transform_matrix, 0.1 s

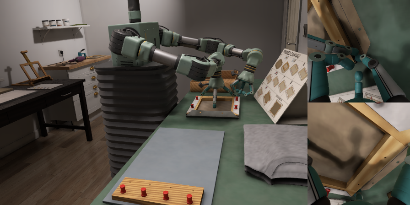R 417 128 -3, 0 5 -100, -4 100 5, 142, tips 0 -110 126, 96 56 128, -96 55 128. L 531 188 15, -34 -23 -91, -8 97 -22, 11, tips 0 -2 146, 17 -9 108, -16 -9 109. Base. Camera 604 -1254 441, -36 88 -29, 93 36 -8
right matrix: -0.999 -0.039 0.003 0.417 -0.039 0.998 0.050 0.128 -0.005 0.050 -0.999 -0.003; gripper: 0.142; thumb: 0.000 -0.110 0.126; index: 0.096 0.056 0.128; middle: -0.096 0.055 0.128
left matrix: -0.936 -0.081 -0.342 0.531 0.000 0.973 -0.230 0.188 0.352 -0.215 -0.911 0.015; gripper: 0.011; thumb: 0.000 -0.002 0.146; index: 0.017 -0.009 0.108; middle: -0.016 -0.009 0.109
base: 0.000 0.000 0.000

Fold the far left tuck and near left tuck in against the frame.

right matrix: -0.999 -0.040 -0.002 0.418 -0.040 0.994 0.105 0.129 -0.002 0.105 -0.994 -0.013; thumb: 0.000 -0.109 0.127; index: 0.096 0.055 0.128
left matrix: -0.937 -0.079 -0.341 0.530 -0.002 0.975 -0.222 0.198 0.351 -0.207 -0.913 0.019; gripper: 0.018; thumb: 0.000 0.013 0.153; index: 0.017 -0.009 0.109
base: 0.000 0.000 0.001
